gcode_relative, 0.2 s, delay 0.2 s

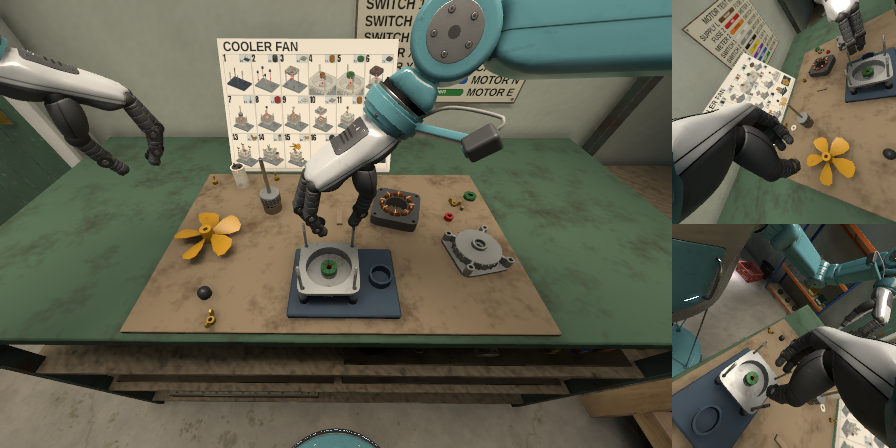R 428 -2 151, 0 0 -100, -21 98 0, 30, tips 15 24 125, 23 70 126, 6 70 125. L 499 284 202, 0 0 -100, -70 71 0, 24, tips 15 -27 124, 24 -66 125, 6 -67 125. Base. Head 0 48. Camera 199 0 399, 67 0 -74, 0 -100 0

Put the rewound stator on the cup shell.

T1 G91 G1 X33.0 Y-26.9 Z-20.0 A0.1 B0.1 C-6.2 S83.5
T1 M100 (thumb) 0.0 -10.5 0.1
T1 M100 (index) 0.0 11.8 0.1
T1 M100 (middle) 0.0 11.8 -0.6
